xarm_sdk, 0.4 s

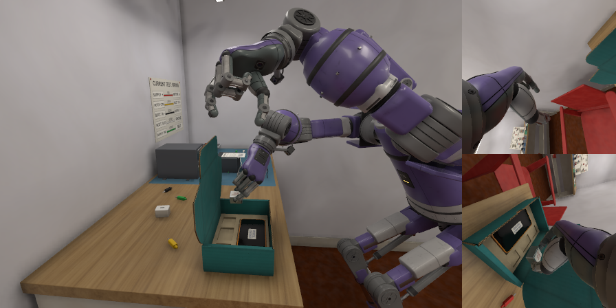R 673 190 110, 59 -18 -79, 13 98 -13, 17, tips 14 25 124, 15 69 125, 6 45 63, -10 43 56. L 687 420 344, 10 64 -76, -97 -12 -22, 37, tips 15 -11 124, 15 -82 125, 6 -44 74, -10 -40 66. Base. Camera 711 773 375, -4 -97 -25, -100 4 -2
right.set_servo_cartesian([672.5, 190.0, 110.0, -170.5, 37.2, 178.3])
right.set_gripper_position(149)
right.move_thumb(13.9, 25.0, 123.9)
right.move_index(15.1, 68.9, 124.9)
right.move_middle(6.5, 44.8, 62.9)
right.move_ring(-10.2, 42.7, 55.9)
left.set_servo_cartesian([687.0, 420.1, 344.5, -163.6, 37.2, -72.7])
left.set_gripper_position(327)
left.move_thumb(15.3, -11.0, 124.3)
left.move_index(15.3, -82.4, 125.2)
left.move_middle(6.2, -43.5, 74.2)
left.move_ring(-9.9, -40.3, 66.3)
base.move(0.0, 0.0, 0.0)

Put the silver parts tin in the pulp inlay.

right.set_servo_cartesian([693.7, 180.0, 68.5, -171.3, 38.7, 176.4])
right.set_gripper_position(17)
right.move_thumb(14.9, 37.9, 121.0)
right.move_index(16.5, 56.2, 121.8)
right.move_ring(-10.1, 42.7, 55.8)
left.set_servo_cartesian([687.0, 420.2, 344.4, -163.6, 37.2, -72.7])
left.move_thumb(15.3, -10.9, 124.3)
left.move_index(15.3, -82.5, 125.2)
left.move_middle(6.4, -43.6, 74.4)
left.move_ring(-9.8, -39.9, 66.1)
